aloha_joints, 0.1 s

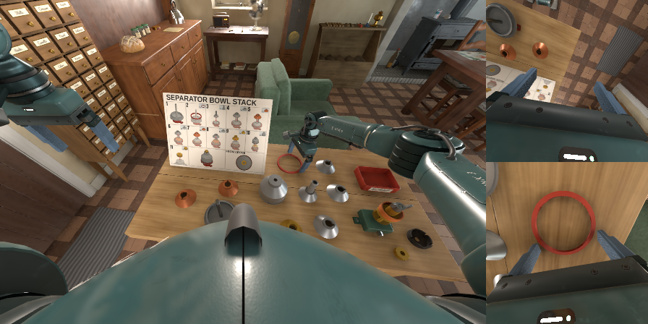R joints 72 27 -96 49 -87 69 -82, 580 -237 20, -3 9 -100, 97 24 0, 110. L joints -15 118 20 116 116 -80 33, 368 354 315, 0 0 -100, 0 100 0, 110. Torso joints 448. Base. Head 0 50. Camera 106 0 571, 64 0 -77, 0 -100 0
[-0.265, 2.062, 0.342, 2.029, 2.016, -1.403, 0.570, 1.00, 1.265, 0.468, -1.677, 0.862, -1.526, 1.199, -1.435, 1.00, 0.448, 0.000, 0.000, 0.000, 0.001, 0.874]

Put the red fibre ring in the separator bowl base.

[-0.265, 2.062, 0.342, 2.029, 2.016, -1.403, 0.570, 1.00, 1.255, 0.458, -1.677, 0.845, -1.527, 1.189, -1.442, 1.00, 0.448, 0.000, 0.000, 0.000, 0.002, 0.874]
